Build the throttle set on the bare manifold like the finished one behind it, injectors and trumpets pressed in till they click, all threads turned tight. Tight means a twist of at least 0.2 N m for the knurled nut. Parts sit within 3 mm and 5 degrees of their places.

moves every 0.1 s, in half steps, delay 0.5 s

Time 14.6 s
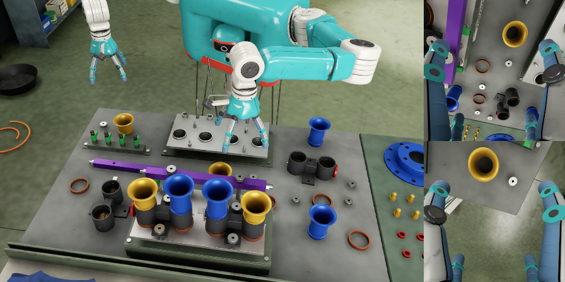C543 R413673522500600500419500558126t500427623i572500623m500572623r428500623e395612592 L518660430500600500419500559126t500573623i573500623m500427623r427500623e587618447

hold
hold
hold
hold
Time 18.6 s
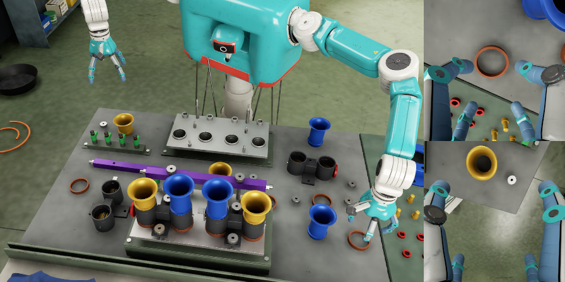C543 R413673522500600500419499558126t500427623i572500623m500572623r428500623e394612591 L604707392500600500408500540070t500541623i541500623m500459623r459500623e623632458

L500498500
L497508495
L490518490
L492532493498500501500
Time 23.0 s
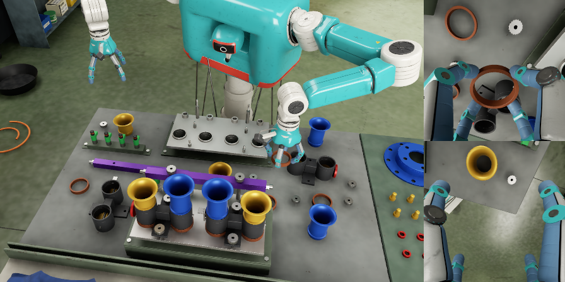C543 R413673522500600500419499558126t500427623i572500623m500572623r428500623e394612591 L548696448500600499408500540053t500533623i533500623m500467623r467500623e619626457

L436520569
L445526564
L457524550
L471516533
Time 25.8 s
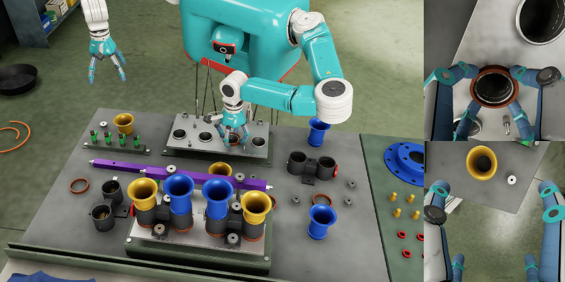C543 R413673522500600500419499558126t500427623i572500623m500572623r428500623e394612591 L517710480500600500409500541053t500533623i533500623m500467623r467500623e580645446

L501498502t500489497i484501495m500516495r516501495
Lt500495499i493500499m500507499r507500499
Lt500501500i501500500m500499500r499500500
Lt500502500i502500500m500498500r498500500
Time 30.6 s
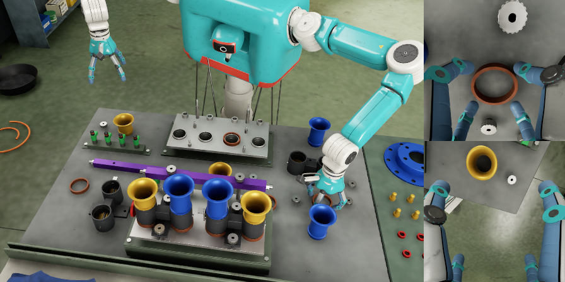C543 R413673522500600500419499558126t500427623i572500623m500572623r428500623e394612591 L584722423500600500422500563062t500538623i539500623m500462623r462500623e629629463

Lt500479493i471500489m500530488r529500488
Lt500473489i463500482m500537481r537500481
Lt500476490i467500485m500533484r533500485
Lt500480492i471500488m500528487r528500488
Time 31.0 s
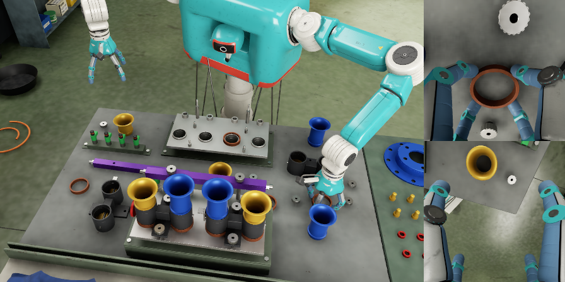C543 R413673522500600500419499558126t500427623i572500623m500572623r428500623e394612591 L584723423500600500422500562055t500535623i534500622m500466623r466500623e629629463

Lt500482494i474500490m500525490r525500491
Lt500483494i476500491m500524491r523500491
Lt500484495i477500492m500523492r522500492
L500496500m500522492
L497484502
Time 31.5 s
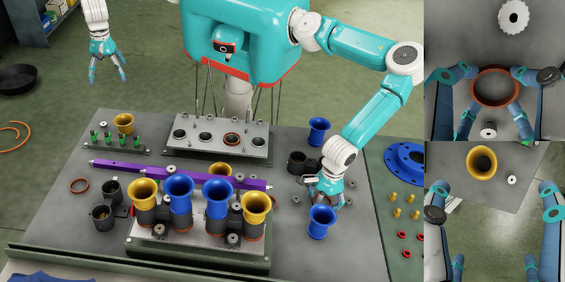C543 R413673522500600500419499558126t500427623i572500623m500572623r428500623e394612591 L584723423500600500422500562053t500534623i534500623m500468623r467500622e629629463

L492466507i478500492
L474456520
L451454535
L432454546
L423458554r521501493
L416460558
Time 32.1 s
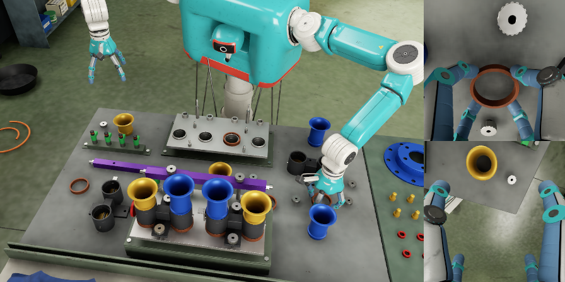C543 R413673522500600500419499558126t500427623i572500623m500572623r428500623e394612591 L583719423500600500422500562053t500534623i534500623m500468623r467500622e630627464

L413462562
L415466561
L414470559e448514466
L412472560e439512463
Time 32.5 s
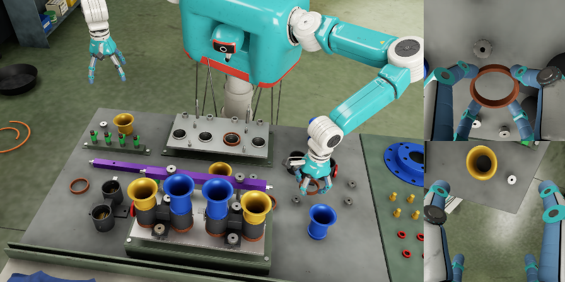C543 R413673522500600500419499558126t500427623i572500623m500572623r428500623e394612591 L569710432500600500422500562053t500534623i534500623m500468623r467500622e628625463

L412472563e428514463
L412478563
L412484563
L410492564
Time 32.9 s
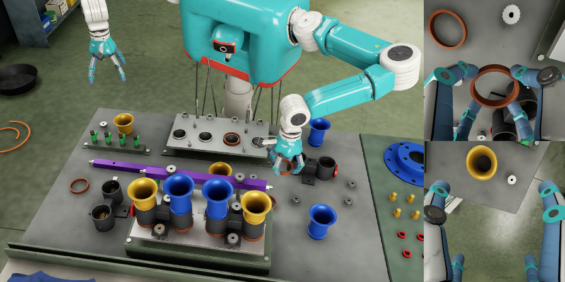C543 R413673522500600500419499558126t500427623i572500623m500572623r428500623e394612591 L550703446500600500422500562053t500534623i534500623m500468623r467500623e619628456

L410500564
L412508563
L413514562
L416520558e396526505
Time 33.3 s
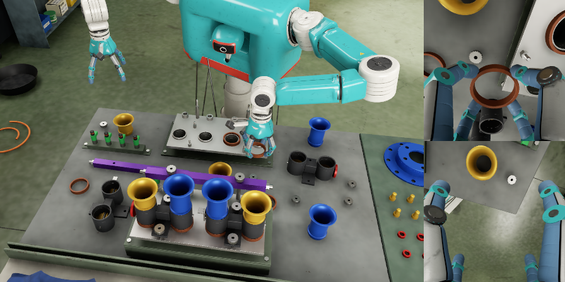C543 R413673522500600500419499558126t500427623i572500623m500572623r428500623e394612591 L530699459500600500422500562053t500534623i534500623m500468623r467500623e601632448

L421520555e403524512
L438518545e423518515
L456512532
L478506518
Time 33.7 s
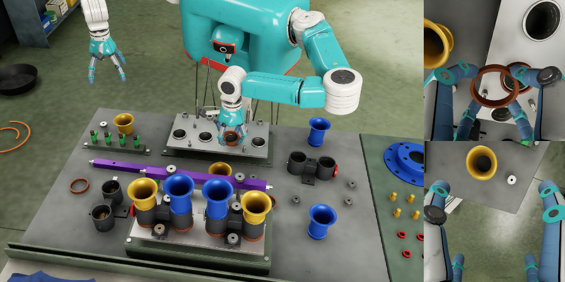C543 R413673522500600500419499558126t500427623i572500623m500572623r428500623e394612591 L510701473500600500422500562053t500534623i534500623m500468623r467500623e577639445

L494500506t500485495i478501492m501521492r521501493
L501498502i478501492m501521492r521501493
Li478501492m501522492r521501493
Lt500484495i477501492m501522492r522501493
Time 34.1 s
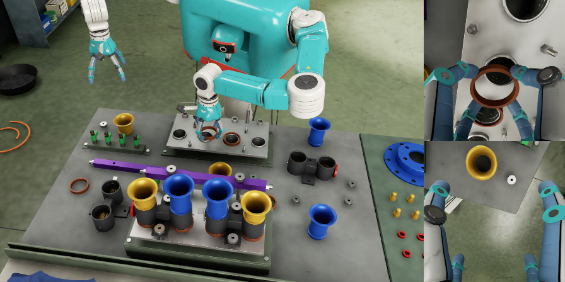C543 R413673522500600500419499558126t500427623i572500623m500572623r428500623e394612591 L496705483500600501422500562053t500534623i534500623m500468623r467500623e560643448

L504500502i477501492m501522492r522501493
L504506502i477501492m501522492r522501492
L504508502i478502492m501522492r522502492
L504508502i478502492m501522492r521502492
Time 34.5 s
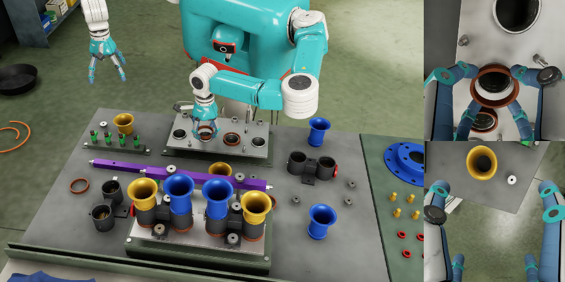C543 R413673522500600500419499558126t500427623i572500623m500572623r428500623e394612591 L495705483500600501422499562053t500534623i534500623m500468623r467500623e558643448

L503508501i478502492m501522492r521502493
L501508502i478502492m501522492r521502493
L501508502i478502492m501522492r521502493
L501508502i478502492m501522492r521502493
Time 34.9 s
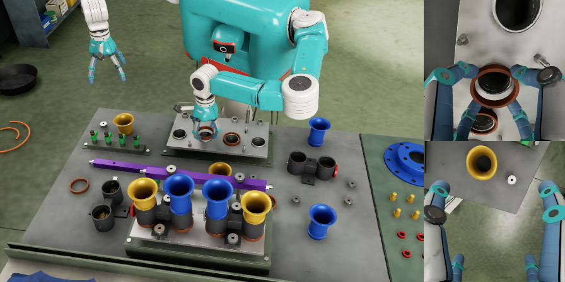C543 R413673522500600500419499558126t500427623i572500623m500572623r428500623e394612591 L496707483500600501422499562053t500534623i534500623m500468623r467500623e559644448

L503510501i478502492m501522492r521502492
L503508501i477502492m501522492r522502492
Li477502492m501522492r522502493
Li477502492m501522492r522502493
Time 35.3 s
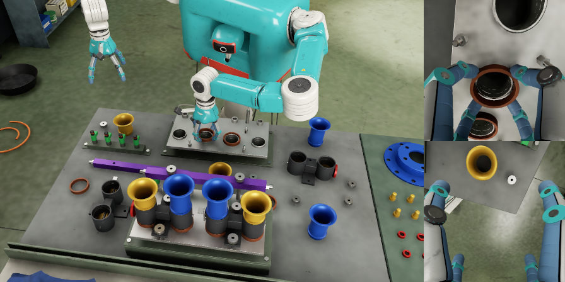C543 R413673522500600500419499558126t500427623i572500623m500572623r428500623e394612591 L496709483499600500422499562053t500534623i534500622m500468623r467500623e559645448

Li477502492m501522492r522502493
L501498502500500500500i477502492m501522492r522502493
Li477502492m501522492r522502493
Li477502492m501522492r522502492
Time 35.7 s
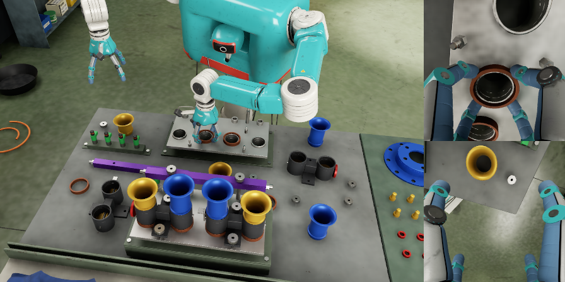C543 R413673522500600500419499558126t500427623i572500623m500572623r428500623e394612591 L495710483499600500422499562053t500534623i534500622m500468623r467500623e559646449

Li477502492m501522492r522502492
L501498502i477502492m501522492r522502492
Li477502492m501522492r522502492
Li477502492m501522492r522502492
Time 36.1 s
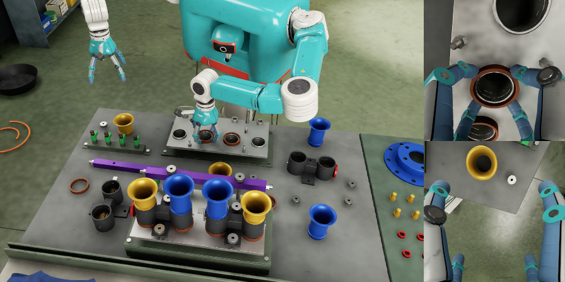C543 R413673522500600500419499558126t500427623i572500623m500572623r428500623e394612591 L495710483499600500422499562053t500534623i534500623m500468623r467500623e559646449

Li477502492m501522492r522502492
Li477502492m501522492r522502492
Lt500491497i487501496m501513496r513501496
Lt500499500i499500500m500501500r501500500
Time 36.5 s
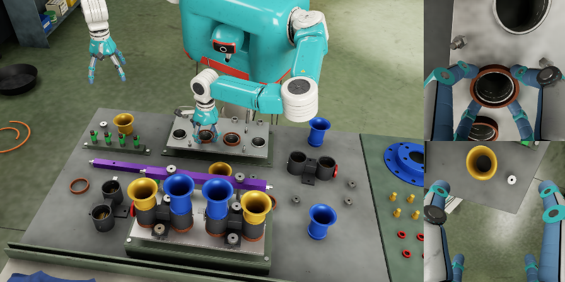C543 R413673522500600500419499558126t500427623i572500623m500572623r428500623e394612591 L495710483499600501422499562053t500534623i534500623m500468623r467500623e559646449

Lt500501500i501500500m500499500r499500500
Lt500502500i502500500m500498500r498500500
Lt500503500i503500500m500497500r497500500
Lt500504500i503500500m500497500r496500500
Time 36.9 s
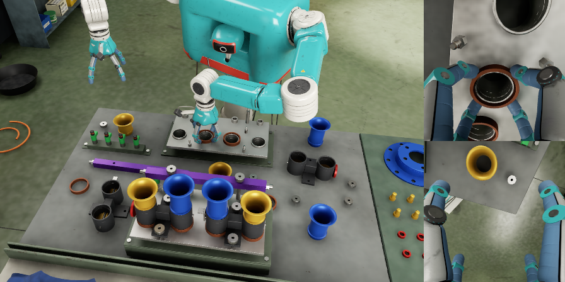C543 R413673522500600500419499558126t500427623i572500623m500572623r428500623e394612591 L495710483499600501422499562054t500534623i534500623m500467623r467500623e559646449

Lt500503500m500496500r497500500
Lt500501500i502500500
Lm500497500
hold
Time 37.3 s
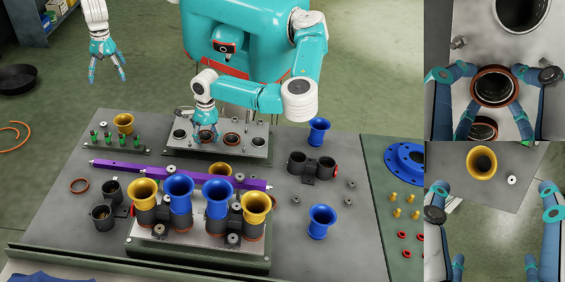C543 R413673522500600500419499558126t500427623i572500623m500572623r428500623e394612591 L495710483499600501422499562059t500537623i537500623m500465623r464500623e559646449

L503490501t500502500i503500500m500495500r497500500
L503476501i504500500m500494500
L508462493500502500500i502500500m500497500r497500500
L517454481499506498500m500500501
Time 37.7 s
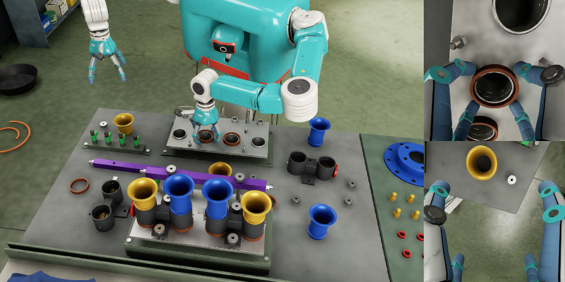C543 R413673522500600500419499558126t500427623i572500623m500572623r428500623e394612591 L495710483499600500422499562064t500539623i539500623m500462623r462500623e559646449

L528458465500510500500m500501500
L542468445500514500500
L554478429500518500500
L561482423500520500500
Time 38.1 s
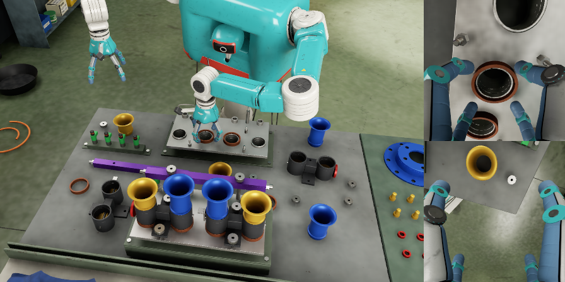C543 R413673522500600500419499558126t500427623i572500623m500572623r428500623e394612591 L496706483500600501422499563071t500541623i542500623m500457623r459500623e560644448

L564480419500520500500
L562478420500520500500
L561480418500520500500
L562482420499520498500
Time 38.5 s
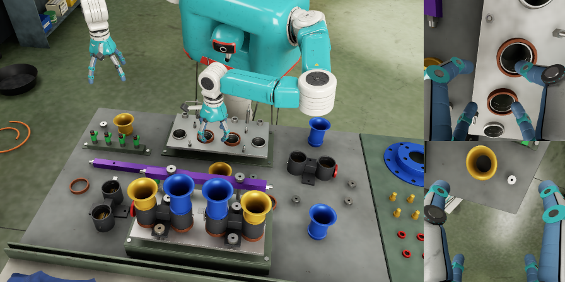C543 R413673522500600500419499558126t500427623i572500623m500572623r428500623e394612591 L505699471500600500429500570070t500541623i541500623m500458623r459500623e572638445

L562480420499522498500
L562480420500522500500
L560480421500520500500
L558482425500518500500
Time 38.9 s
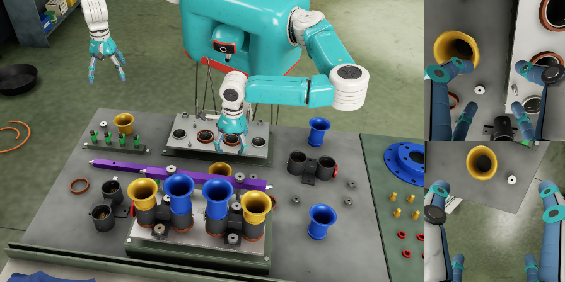C543 R413673522500600500419500558126t500427623i572500623m500572623r428500623e394612591 L519695453500600500440499580070t500541623i541500623m500458623r459500623e591633446

L553490432500518500500
L542504448500514500500
L528526465497510499500e505504501
L515554482e496514498
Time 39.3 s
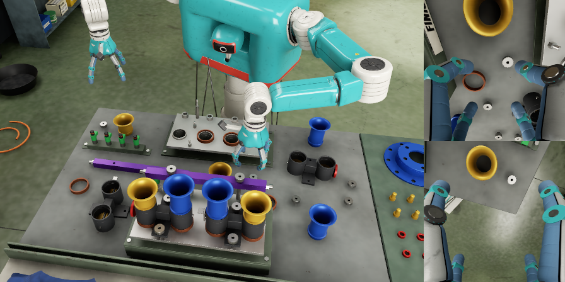C543 R413673522500600500419499558126t500427623i572500623m500572623r428500623e394612591 L532691435500600500454500589070t500541623i541500623m500458623r459500623e603630449

L506574494
L503582501500500500500
L501574502
L501558502
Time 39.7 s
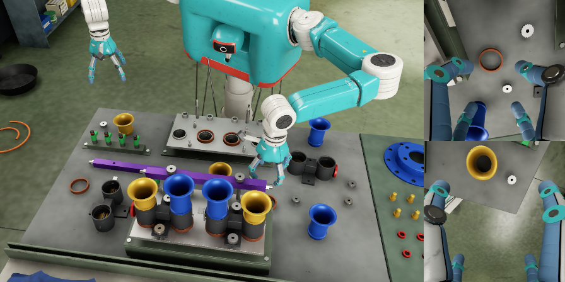C543 R413673522500600500419499558126t500427623i572500623m500572623r428500623e394612591 L541693423500600500463500593070t500541623i541500623m500458623r459500623e608629451

L501536502
L501514502
hold
hold
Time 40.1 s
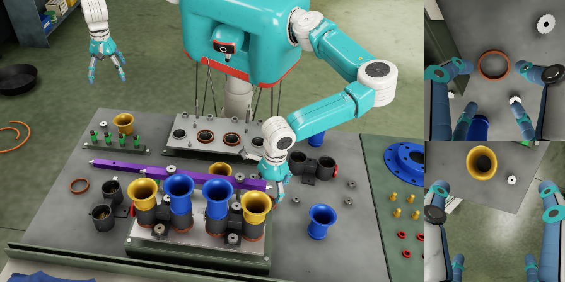C543 R413673522500600500419499558126t500427623i572500623m500572623r428500623e394612591 L542710422501600500464500593070t500541623i541500623m500458623r459500623e606636450

hold
hold
L501512502
L499528503501500502500t500496500i496500500m500504500r504500500
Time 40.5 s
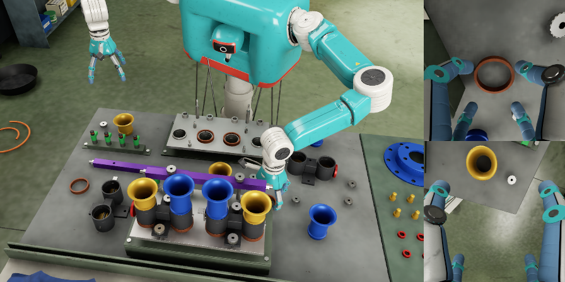C543 R413673522500600500419499558126t500427623i572500623m500572623r428500623e394612591 L542715422501600500464500593070t500541623i541500623m500458623r459500623e605639450

L498532501t500495500i495500500m500505500r505500500
L498524501m500505500
L501512502t500496500i495500500m500505500r505500500
Lt500496499i493500499m500507499r507500499
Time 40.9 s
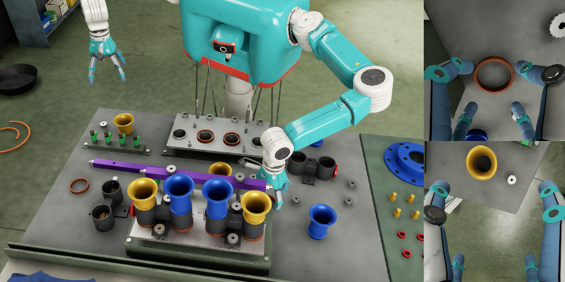C543 R413673522500600500419499558126t500427623i572500623m500572623r428500623e394612591 L542717422501600500464500593070t500541623i541500623m500458623r459500623e605639450

Lt500485496i478500494m500522494r522500494
Lt500494499i492500498m500509498r509500498
Lt500483495i475500491m500525491r525500491
Lt500473488i462500480m500538480r538500480
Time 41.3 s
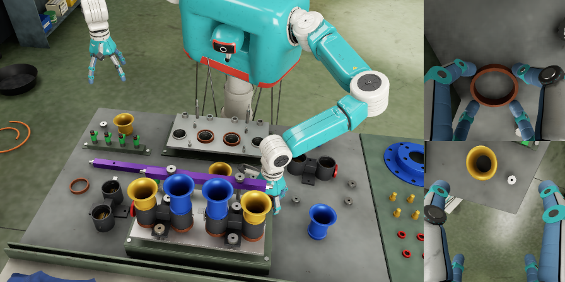C543 R413673522500600500419499558126t500427623i572500623m500572623r428500623e394612591 L542722422500600500464500593060t500536623i537500623m500463623r463500623e604643449

Lt500474489i463500482m500537482r537500482
Lt500477491i467500485m500533485r533500485
Lt500480492i471500487m500529487r529500487
Lt500482493i473500489m500527489r527500489
L501494502t500484495i476500491m500524491r524500491
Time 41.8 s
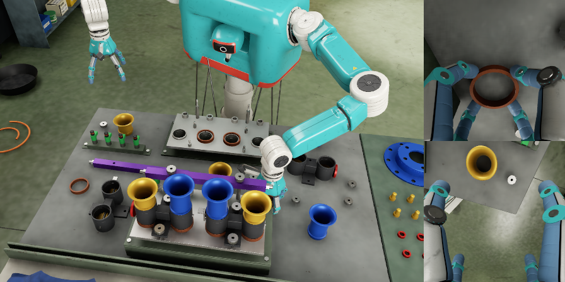C543 R413673522500600500419499558126t500427623i572500623m500572623r428500623e394612591 L542722422500600500464500593053t500533622i533500622m500467622r467500622e604643449

L501480502i477500492
L501460502t500485495m500523492r523500492
L501436502
L501416502i478500492m500522492r522500492
L500402500
L498398501
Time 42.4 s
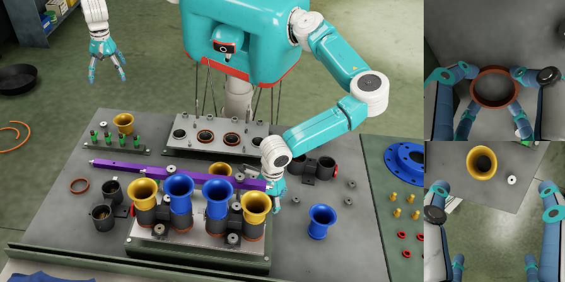C543 R413673522500600500419499558126t500427623i572500623m500572623r428500623e394612591 L542721422500600500464500593053t500533622i533500622m500467623r467500623e604642450

L495412507
L486430515
L470458529
L454486545e472492491
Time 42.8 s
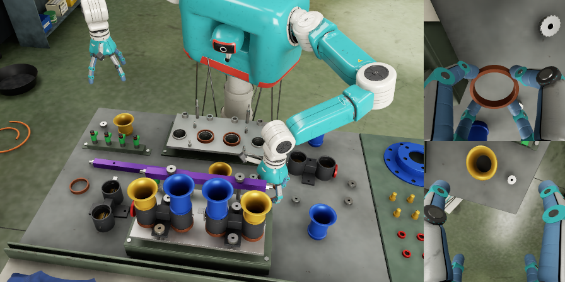C543 R413673522500600500419499558126t500427623i572500623m500572623r428500623e394612591 L542704422500600500464500593053t500533622i533500622m500467623r467500623e607634450

L439500558e457504486
L429506569e449512484
L425510574
L423512575
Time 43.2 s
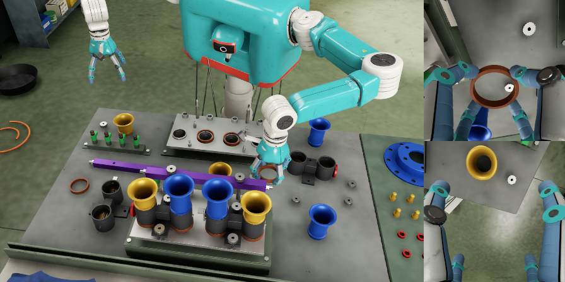C543 R413673522500600500419499558126t500427623i572500623m500572623r428500623e394612591 L538689426500600500464500593053t500533622i533500622m500467623r467500623e606629450

L423510575
L425508574
L426510575
L424510576
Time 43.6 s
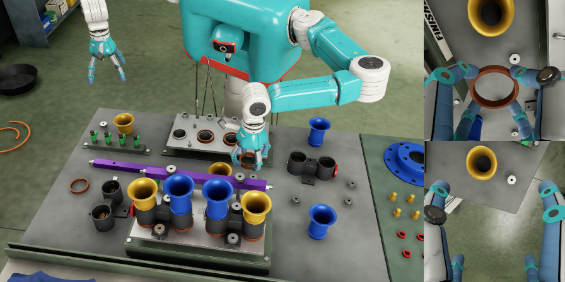C543 R413672522500600500419499558126t500427623i572500623m500572623r428500623e394611591 L523691440500600500464500593053t500533622i533500622m500467623r467500623e595630447

L423510575e410512508
L423514575e407510515
L425516574
L427516573
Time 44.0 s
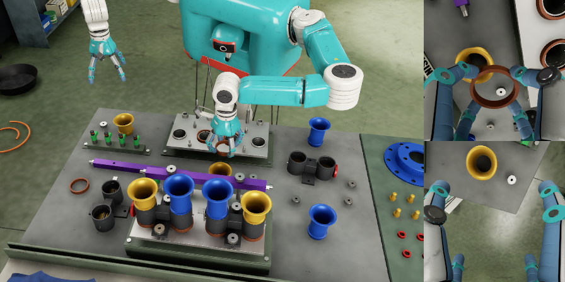C543 R413673522500600500419499558126t500427623i572500623m500572623r428500623e394612591 L506694456500600500464500593053t500533622i533500622m500467623r467500623e578635445

L433524567
L439528558
L454528548498500501500
L470520531
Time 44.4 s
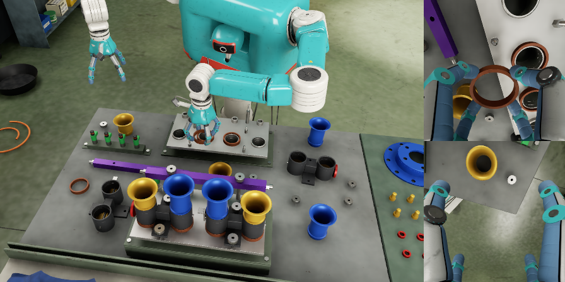C543 R413673522500600500419499558126t500427623i572500623m500572623r428500623e394612591 L489697472500600500464500593053t500533622i533500622m500467623r467500623e557637448

L484510516
hold
hold
hold
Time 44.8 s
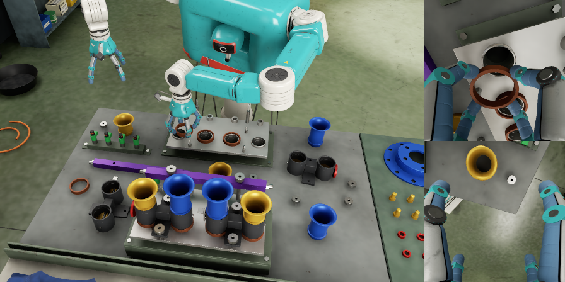C543 R413673522500600500419499558126t500427623i572500623m500572623r428500623e394612591 L475704485500600500464500593053t500533622i533500622m500467623r467500623e541642455

hold
L501498502
L501502502
L501506502t500486496i479501493m500521493
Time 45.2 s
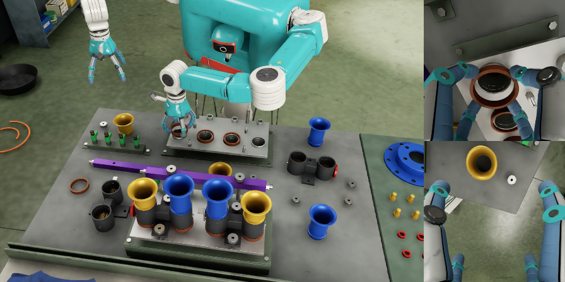C543 R413673522500600500419499558126t500427623i572500623m500572623r428500623e394612591 L473705487500600500464500593053t500533622i533500622m500467623r467500623e539643457

L500508500
L500510500
L501508502
L501508502
L501508502i479501493r521501493
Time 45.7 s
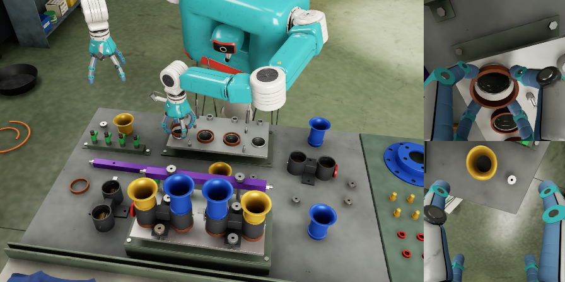C543 R413673522500600500419499558126t500427623i572500623m500572623r428500623e394612591 L473706487500600500464500593053t500533622i533500622m500467623r467500623e539644457

L501508502
L501504502
hold
hold
